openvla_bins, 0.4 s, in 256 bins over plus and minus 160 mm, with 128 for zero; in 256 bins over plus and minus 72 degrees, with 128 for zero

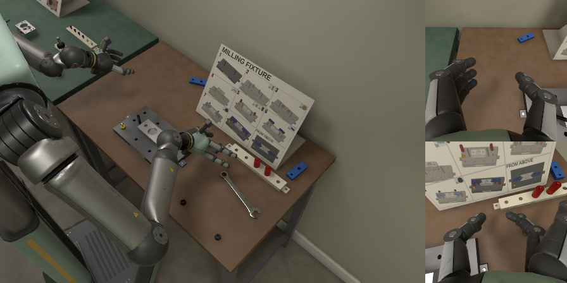R 7 -4 1295, 59 -2 81, 60 67 -42, 36, tips 0 -28 145, 23 103 129, 0 26 147, -23 103 129. L -352 -303 1446, 55 -6 83, 67 62 -40, 72, tips 0 45 145, 23 -44 147, 0 -44 147, -23 -44 147. Base. Camera 1158, 0 -59 -81

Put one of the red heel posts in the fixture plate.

203 152 116 124 139 135 72 128 128 128 128 128 128 128 128 128 128 128 128 128 128 128 128 128 128 146 128 128 128 128 128 128 128 128 128 128 128 128 128 128 128
